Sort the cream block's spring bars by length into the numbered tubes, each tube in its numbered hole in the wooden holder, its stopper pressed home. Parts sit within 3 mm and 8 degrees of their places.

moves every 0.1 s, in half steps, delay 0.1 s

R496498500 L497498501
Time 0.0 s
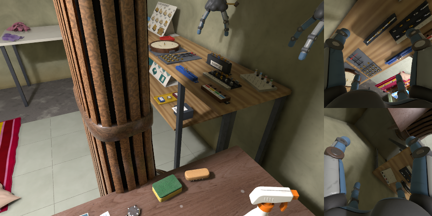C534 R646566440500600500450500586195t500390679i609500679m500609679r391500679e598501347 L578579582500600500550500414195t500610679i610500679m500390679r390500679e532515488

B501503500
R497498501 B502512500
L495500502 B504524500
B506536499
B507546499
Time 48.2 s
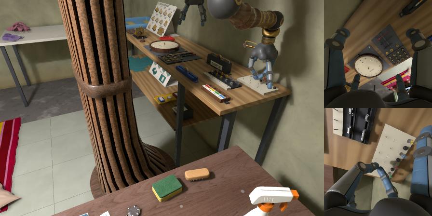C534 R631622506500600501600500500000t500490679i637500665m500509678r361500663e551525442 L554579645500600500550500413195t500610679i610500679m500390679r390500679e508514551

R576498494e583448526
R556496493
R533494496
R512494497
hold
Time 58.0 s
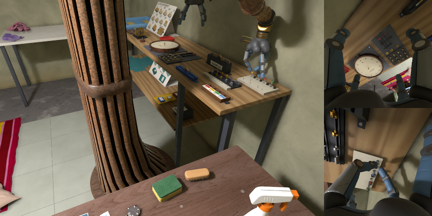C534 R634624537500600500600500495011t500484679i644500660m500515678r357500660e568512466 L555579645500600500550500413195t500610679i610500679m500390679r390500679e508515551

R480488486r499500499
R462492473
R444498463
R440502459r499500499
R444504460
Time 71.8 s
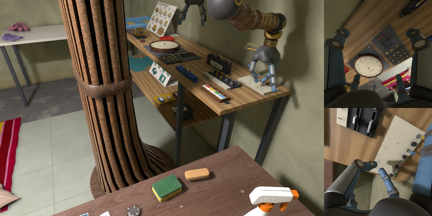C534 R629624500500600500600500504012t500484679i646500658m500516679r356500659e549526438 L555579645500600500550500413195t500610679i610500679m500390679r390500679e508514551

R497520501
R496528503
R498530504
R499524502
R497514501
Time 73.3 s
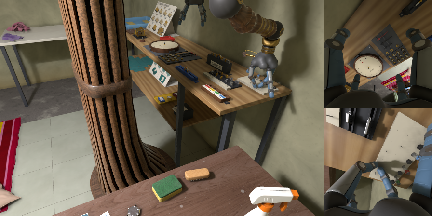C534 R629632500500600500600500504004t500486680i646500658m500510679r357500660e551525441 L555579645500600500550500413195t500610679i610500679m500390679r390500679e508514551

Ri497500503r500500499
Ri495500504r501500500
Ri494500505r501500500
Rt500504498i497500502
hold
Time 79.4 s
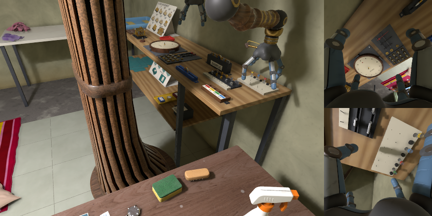C534 R629620500500600500600500501144t500416679i646500658m500579679r354500657e547526438 L555579645500600500550500413195t500610679i610500679m500390679r390500679e508514551

Rt500507500m500489500
Rt500508500m500488500
Rt500508500m500488500
Rt500509500m500488500
Rt500511500m500487500
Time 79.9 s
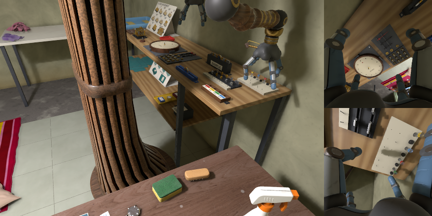C534 R629620500500600500600500500115t500427679i646500658m500562679r354500657e547526438 L555579645500600500550500413195t500610679i610500679m500390679r390500679e508514551

Rt500512500m500487499
Rt500512499m500487493
Rt500513500m500487489
Rt500512500m500489487
Rt500512496m500488490
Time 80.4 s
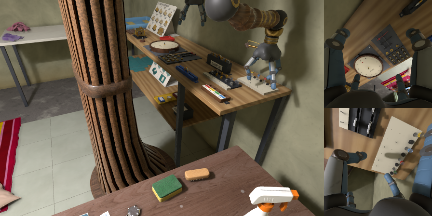C534 R629620500500600500600500500076t500446679i646500658m500541673r354500657e547526438 L555579645500600500550500413195t500610679i610500679m500390679r390500679e508514551

Rt500512489m500489494
Rt500511487m500490498
Rt500511489m500490499
Rt500510494m500488500
Rt500508497m500494499
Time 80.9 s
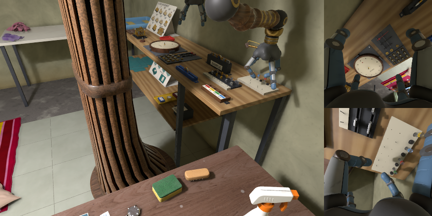C534 R629620500500600500600500500040t500465665i646500658m500525663r354500657e547526438 L555579645500600500550500413195t500610679i610500679m500390679r390500679e508514551

Rt500505499m500494499
Rt500504500m500497500
Rt500504500m500498500
Rt500506500
Rt500505500
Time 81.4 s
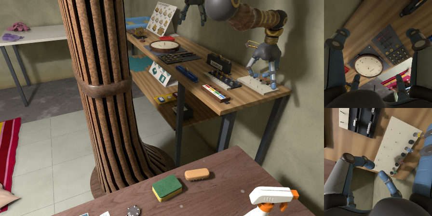C534 R629620500500600500600500500021t500475663i646500658m500516663r354500657e547526438 L555579645500600500550500413195t500610679i610500679m500390679r390500679e508514551

Rt500505500
Rt500505500
Rt500501499i499500500m500497498r501500501
Rt500504496i496500503m500491494r506500505
Rt500501500i501500499m500500501r499500500
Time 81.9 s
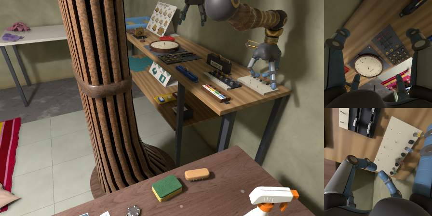C534 R629620500500600500600500500013t500483663i645500658m500516662r354500657e547526438 L555579645500600500550500413195t500610679i610500679m500390679r390500679e508514551

Rm500503502
R498500499t500500502
R496512498r499500499
R496526498
R498532499
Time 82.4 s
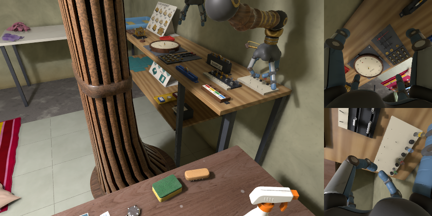C534 R629622500500600500600500500012t500484663i646500657m500515663r354500657e547526438 L555579645500600500550500413195t500610679i610500679m500390679r390500679e508514551

R498528499
R496516500
R496504500
hold
hold
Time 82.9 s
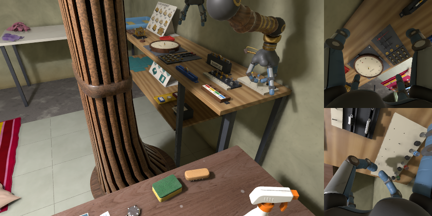C534 R629628500500600500600500500012t500484663i646500657m500516663r354500658e548526440 L555579645500600500550500413195t500610679i610500679m500390679r390500679e508514551

hold
R497508501
R499520502
R498530504
R497532505e525488512
R496526503
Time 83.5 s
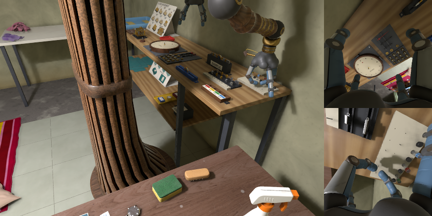C534 R629632500500600500600500500012t500484663i646500657m500516663r354500657e550525441 L555579645500600500550500413195t500610679i610500679m500390679r390500679e508514551

R498516499
hold
hold
hold
Rt500502500m500498500
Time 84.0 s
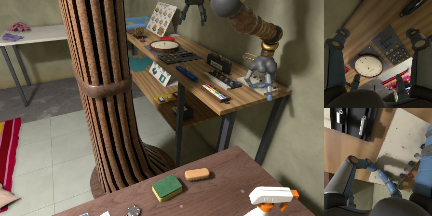C534 R629637500500600500600500500012t500484663i646500657m500516662r354500657e552524442 L555579645500600500550500413195t500610679i610500679m500390679r390500679e508515551

Rt500505500m500495500
hold
Rt500505500m500495500
Rt500505500m500495500
Rm500495500
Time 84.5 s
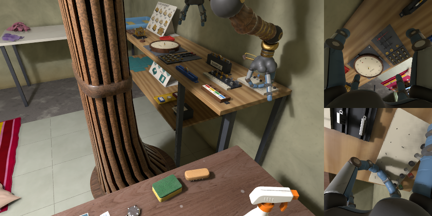C534 R629637501500600500600500500000t500490663i646500657m500510663r354500657e552524442 L555579645500600500550500413195t500610679i610500679m500390679r390500679e508514551

R496500498t500500499i498500502m500499499r501500501
Ri496500503r503500503
Ri495500504r505500504
Ri496500504r505500504
hold
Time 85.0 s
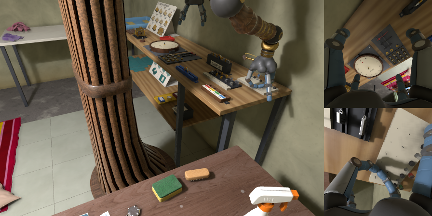C534 R629637500500600500600500500000t500490662i642500661m500509662r358500661e552524442 L555579645500600500550500413195t500610679i610500679m500390679r390500679e508515551

hold
Ri500500499r501500501
hold
R496492500
R496480500
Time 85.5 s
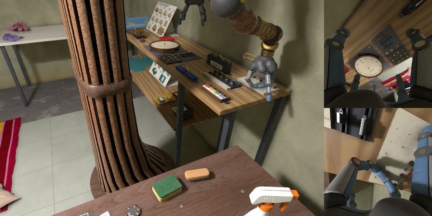C534 R629637500500600500600500500000t500490662i639500664m500510662r360500663e552524442 L555579645500600500550500413195t500610679i610500679m500390679r390500679e508515551

R498462504
R498444508
R503448532
R506470567
R511488594
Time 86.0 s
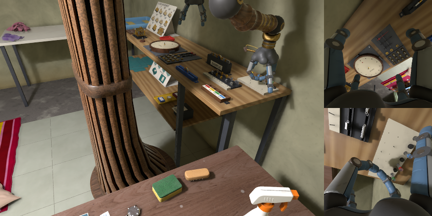C534 R630626506500600500600500500000t500490662i636500666m500510662r360500663e551525441 L555579644500600500550500413195t500610679i610500679m500390679r390500679e508515551

R514496602
R511498598e565454579
R509498590
R507496574
R502496552
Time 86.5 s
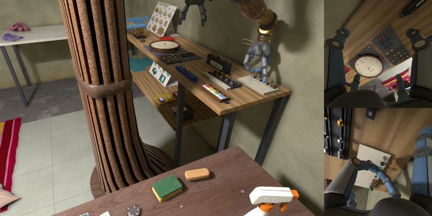C534 R634626532500600499600500500000t500490662i636500666m500510662r360500663e566515460 L555579645500600500550500413195t500610679i610500679m500390679r390500679e508514551

R501496527
R498498508
R498498499
hold
hold
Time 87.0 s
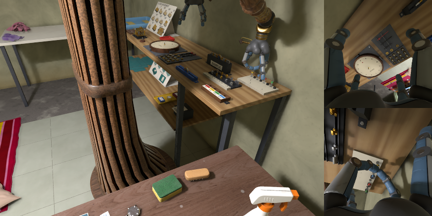C534 R634626537500600500600500500000t500490662i636500666m500510662r360500663e569511468 L555579645500600500550500413195t500610679i610500679m500390679r390500679e508515551

R499504497
R497510496i505500496
R496508498i502500499
Rt500499500i501500500m500501500
Rt500498500m500502500
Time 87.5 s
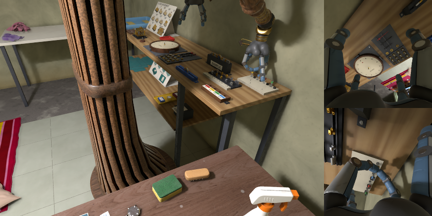C534 R634628537500600500600500500000t500490662i638500665m500510662r360500663e569511469 L555579645500600500550500413195t500610679i610500679m500390679r390500679e508514551

R497496496t500497500i499500501m500503500
Rt500497500m500503500
Rt500496500i505500496m500504500r497500497
Ri507500494r495500496
Ri507500494r495500496
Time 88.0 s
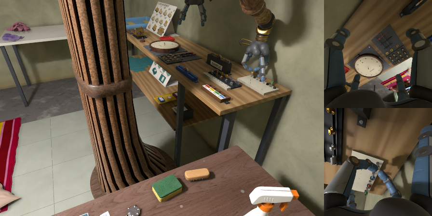C534 R634628537500600500600500500009t500486662i639500664m500514662r359500662e569511469 L555579645500600500550500413195t500610679i610500679m500390679r390500679e508514551

Ri505500495r496500497
R497496496i505500496
R491492487500502500500i505500496
R482488472500506500500
R473494450500510500500i503500497
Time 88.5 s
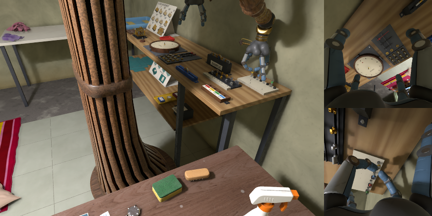C534 R634627535500600500600500498011t500485662i644500659m500515662r354500658e568512467 L555579645500600500550500413195t500610679i610500679m500390679r390500679e508514551

R467500434500512500500
R468504441500508500500
R477504459498504499500
R488504479e500502491
hold
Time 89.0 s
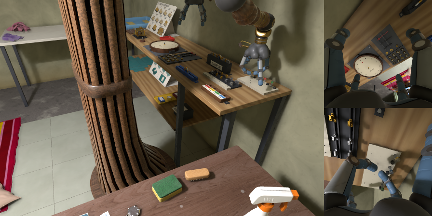C534 R627627522500600500600500491011t500485662i646500657m500515662r354500658e558521452 L555579644500600500550500413195t500610679i610500679m500390679r390500679e508514551

hold
hold
R496508500
R497520501
R499528502
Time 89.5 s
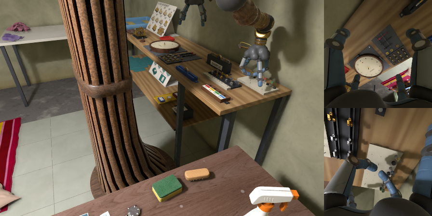C534 R627629522500600500600500491011t500485662i646500657m500515662r354500658e558521452 L555579645500600500550500413195t500610679i610500679m500390679r390500679e508514551

R499532502
R497528501
R498516499
R498506499
hold
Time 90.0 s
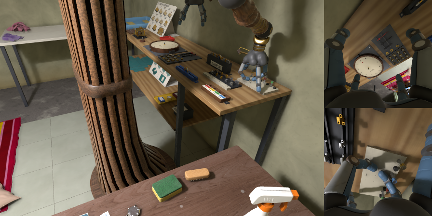C534 R628637522500600499600500491011t500485662i646500657m500515662r354500658e560519457 L555579645500600500550500413195t500610679i610500679m500390679r390500679e508515551

Rt500500501m500501501
Rt500502501m500498501
Rt500504501m500496501
Rt500505500m500495500
Rt500505500m500495500
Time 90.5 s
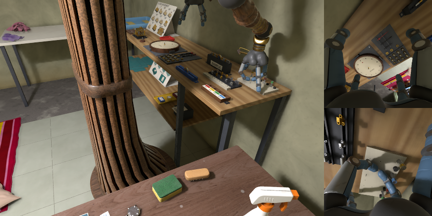C534 R628636523500600500600500491005t500488663i646500657m500513663r354500658e560519457 L555579645500600500550500413195t500610679i610500679m500390679r390500679e508515551

Rt500505500m500495500
R496498498t500499500m500499500
Rt500499499i497500502m500499499r501500501
Ri496500504r502500502
Rt500502499i495500504m500499499r503500503
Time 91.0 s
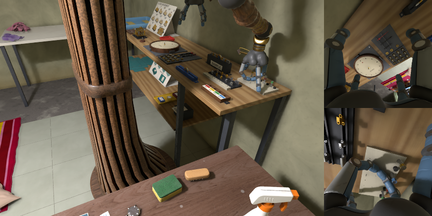C534 R628637523500600500600500491000t500490662i644500659m500509663r354500658e560519457 L555579645500600500550500413195t500610679i610500679m500390679r390500679e508514551

hold
hold
R496484498i499500501r501500501
R499468497
R508450493
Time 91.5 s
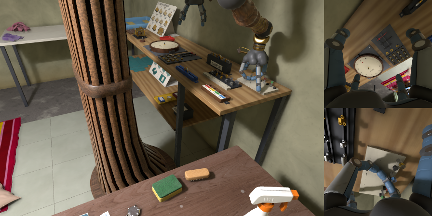C534 R628634523500600500600500491000t500491662i640500662m500509663r357500661e560520456 L555579645500600500550500413195t500610679i610500679m500390679r390500679e508515551

R521442488
R549460476
R570486469e561458515
R565496471
R542498480
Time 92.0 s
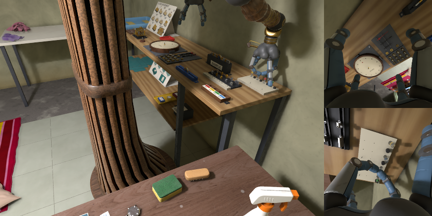C534 R640626517500600500600500491000t500491662i640500663m500509663r358500661e565516453 L555579645500600500550500413195t500610679i610500679m500390679r390500679e508514551

R519498489
hold
hold
hold
hold
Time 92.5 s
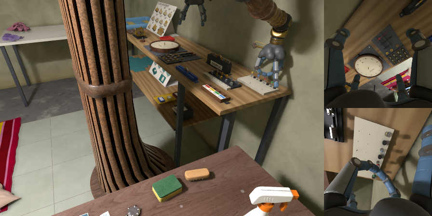C534 R644626515500600500600500491000t500491662i640500663m500509663r358500661e569513454 L555579645500600500550500413195t500610679i610500679m500390679r390500679e508515551

hold
hold
R497498501
R497498501
hold
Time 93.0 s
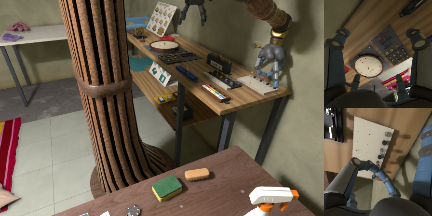C534 R644626515500600500600500491000t500491662i640500663m500509663r358500661e569513455 L555579645500600500550500413195t500610679i610500679m500390679r390500679e508515551

hold
hold
R496504498
R496510498t500501500
R496508498
Rt500499500m500501500
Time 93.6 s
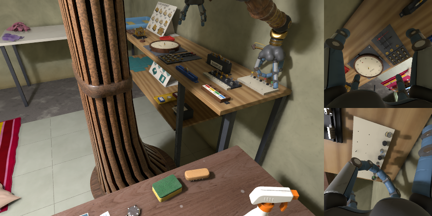C534 R644628515500600500600500491000t500491663i640500663m500509663r358500661e569513456 L555579645500600500550500413195t500610679i610500679m500390679r390500679e508515551

Rt500498500m500502500
Rt500497500m500502500
Rt500497500m500503500
Rt500496500i503500498m500505500r498500499
Ri504500496r498500498
